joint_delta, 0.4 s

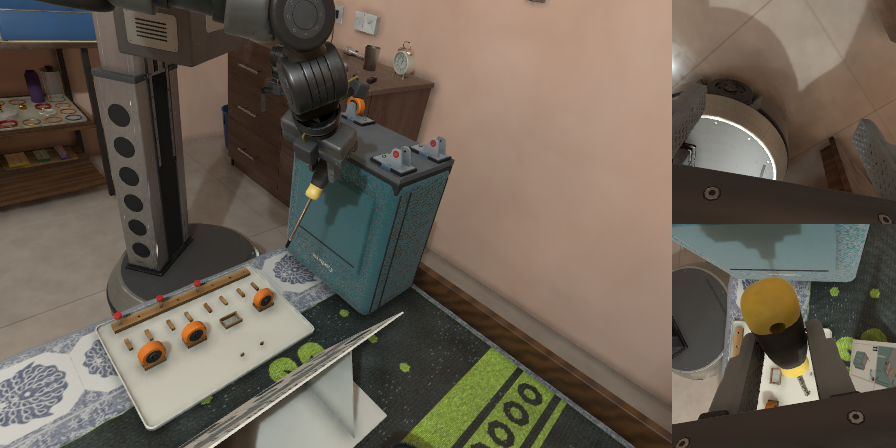R joints 105 70 -110 101 -61 28 -122, 480 -398 914, 7 53 -85, 93 -33 -13, 33. L joints 55 96 -123 122 -25 -26 11, 130 525 673, 0 -1 -100, 100 4 0, 110. Torso joints 674. Base. Camera 566 -1012 1217, -6 83 -55, 97 17 15

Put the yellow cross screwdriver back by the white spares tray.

R440451417489492362529467 L500499499499502500499500 B500500500
